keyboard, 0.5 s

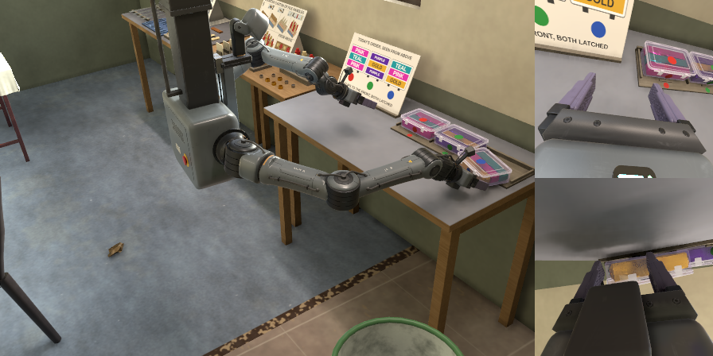R 634 1030 1523, 74 54 40, -47 0 88, 73. L 340 942 2003, 79 52 32, 43 -10 -90, 90. Base. Camera 1857, -4 54 84, 100 6 0

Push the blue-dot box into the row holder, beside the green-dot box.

R> a9 f1 s6 e2 x4 B -1 0 -0.1
